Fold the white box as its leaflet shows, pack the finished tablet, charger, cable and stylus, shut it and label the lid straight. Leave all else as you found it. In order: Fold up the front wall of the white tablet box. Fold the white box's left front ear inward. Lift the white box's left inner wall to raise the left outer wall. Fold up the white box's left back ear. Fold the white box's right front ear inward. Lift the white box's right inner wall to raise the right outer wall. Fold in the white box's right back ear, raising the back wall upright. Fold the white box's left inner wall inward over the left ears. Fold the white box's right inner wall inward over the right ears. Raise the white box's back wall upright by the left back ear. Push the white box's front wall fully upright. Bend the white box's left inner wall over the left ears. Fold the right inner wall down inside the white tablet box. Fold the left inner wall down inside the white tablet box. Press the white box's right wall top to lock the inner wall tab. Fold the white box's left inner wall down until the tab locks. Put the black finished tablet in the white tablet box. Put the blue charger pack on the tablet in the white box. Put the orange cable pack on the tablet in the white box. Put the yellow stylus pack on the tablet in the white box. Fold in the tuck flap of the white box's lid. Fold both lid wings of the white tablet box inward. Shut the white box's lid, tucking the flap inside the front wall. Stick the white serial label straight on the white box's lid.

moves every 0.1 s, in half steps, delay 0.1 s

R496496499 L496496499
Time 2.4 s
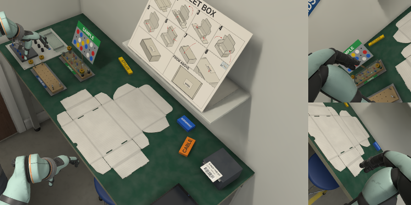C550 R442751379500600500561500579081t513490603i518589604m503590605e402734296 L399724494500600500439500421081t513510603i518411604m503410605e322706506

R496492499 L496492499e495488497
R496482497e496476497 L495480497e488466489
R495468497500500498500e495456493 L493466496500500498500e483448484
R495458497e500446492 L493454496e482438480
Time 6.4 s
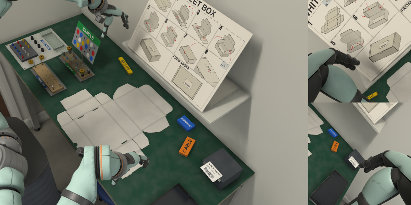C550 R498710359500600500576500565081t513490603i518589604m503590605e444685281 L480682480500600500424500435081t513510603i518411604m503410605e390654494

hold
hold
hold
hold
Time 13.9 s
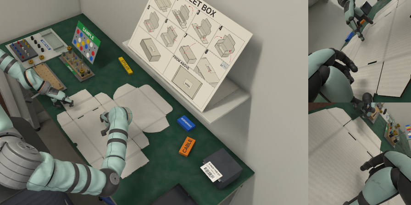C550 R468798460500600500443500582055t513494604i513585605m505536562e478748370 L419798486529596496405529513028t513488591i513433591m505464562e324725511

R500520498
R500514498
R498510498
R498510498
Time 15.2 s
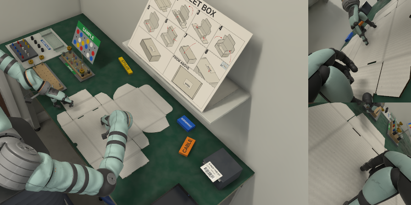C550 R468803460500600501443499582056t513492604i513585605m505536562e475750371 L419798486529596496405530513028t513488591i513433591m505464562e325726511

R501520496t500509502i500491502m500500498 L506526499
Rt501516503i501484503m500500497 L504510499500500500500
Rt501519503i501482503 L505502495
Rt501518503i501483503m500500497 L508500491
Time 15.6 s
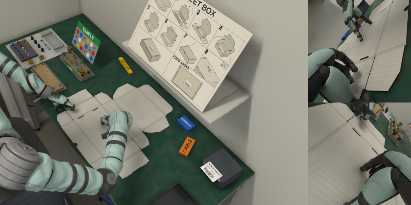C550 R468803460500600501443499582056t512492604i512584605m505536561e475750371 L420804485529596495405529514028t513489591i513433591m505464562e326730510

Rt501516503i501485503 L510500492
Rt501513502i501489502m501500497 L509496494t500501500e509498504
Rt501510502i501491502 L507484495
Rt501509502i501494501m500500497 L507472495
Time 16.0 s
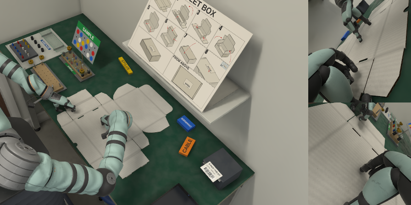C550 R468803460500600501443499582054t512493604i512583606m505537558e475750371 L421804484529596495405529514028t512489591i513433591m505464562e328730510

Rt500508502i500496501 L508464491t502499499
Rt500506502i500498501m500501498 L511458488t503499499
Rt500505501i500499500m500501500 L515458485
Rt501506502i501498501m500500502 L511466488
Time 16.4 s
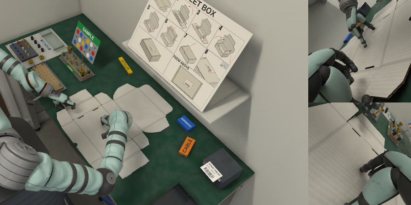C550 R468803460499600501443499582055t512492604i512582606m505537555e475750371 L422797483529596495405529514029t511490591i513433591m505464562e328726512

Rt501510503i501492502 L493488503t503499499
Rt501515503i501486502m500500501 L478510516t501500500
R501522496m500501498 L472528515t499500500
R501522496m500500498 L476538505
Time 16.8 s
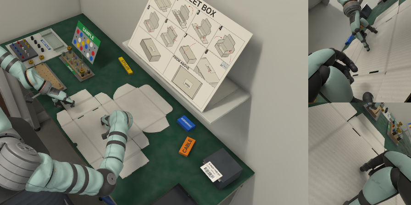C550 R468803460500600501443499582055t512493604i513584606m505537556e475750371 L420795483529596495405529514028t514488590i513433591m505464562e327724513

Rt500511502i500490502m500500498 L485540495
Rt501509502i501493502m500500498 L498532481
Rt501507502i501495502m500500499 L509518465
Rt501505502i501497501m500500501 L520506451
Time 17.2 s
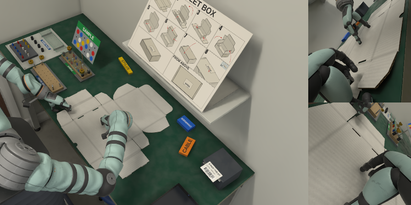C550 R468803460500600501443499582055t512493604i512584605m505537554e475750371 L417803482529595495406530514028t513489590i513433591m505464562e324730509

Rm500500502 L533498437
Rt500508502i500495501m500500503 L542496433500498500500e541540488
Rt500511502i500492501m500500501 L549496439500490500500
Rt501508502i501494501m500500499 L553488450500482500500i500501500
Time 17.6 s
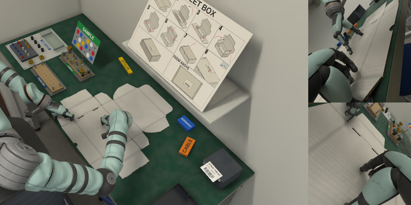C550 R468803460500600501443499582056t512492604i512583606m505537555e475750371 L421804471529596495405529513028t513489590i513433591m505464562e329738506

Ri501495501 L550472465500478502500t500493499i500505499m500500499
Rt501506502i501497501 L548456483500474502500t501487497i501510497m500500497
Rt502505502i501498501m500500501 L551452500500470500500t502480495i502515495
Ri501499500m500500503 L551460519502468500500t501479494i502514495m500500497
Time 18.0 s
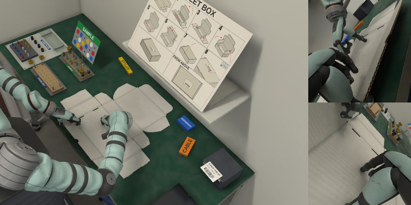C550 R468803460499600502443498582056t511492604i511583605m505537554e475750371 L432799462529596500404529497026t513489591i514438590m505463561e335748500

R501524496496500499500t502506502i501497501 L550472535500470500500t501500500i499493503m500500502
Rt502511503i501493502m500500501 L546484546500474500500t501505501m500500502e535512491
Rt502516503i501488502m500500499 L540500551502476500500t500507501e529506496
Ri502487502m500500498 L536514552502480500500t497503500m500500501
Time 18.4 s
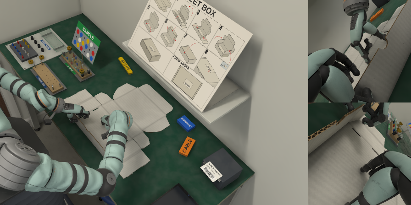C550 R468803460500600501443499582055t511492604i511583605m505537557e475750371 L440794466529596505407529479017t516483590i515443589m505464560e342753495

Rt503514503i502487503m500500498 L529526549502484500500m500500501
R500526502t503510502i502491502m500500498 L515524538500490500500t493500500i500499500
Rt503507502i501496501m500500498 L487496514500504500500t494500500
Rt503507502 L457480499502516500500t493500500i499498500
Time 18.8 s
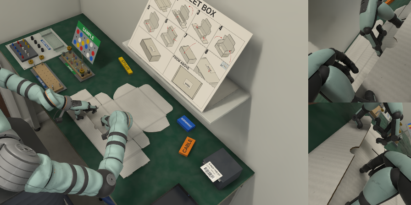C550 R468803460500600501443499582052t510494604i512580606m505537555e475750371 L446796475527596509410529466026t518489590i514436591m505464562e346754494

R500524498 L434484495500522498500t495500500
R500522498t502507502i500499501m500500501 L418498501500526498500t496502500i500498500
Rt502508502i501498501 L413516517500530498500i500498500
L426526523500528498500t500501500e433438529
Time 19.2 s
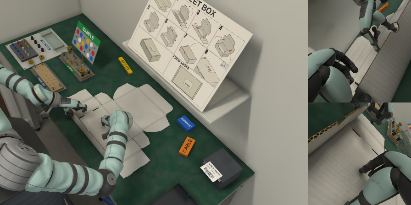C550 R468803460499600501443498582052t511494604i512580606m505537554e475750371 L433794474529596506407530480028t511489590i513434591m505464562e333747500

L458516516498516498500t503499500e466462517
Rt502506501i500498500 Lt503499500e491488506
hold
Ri500499500m500500501
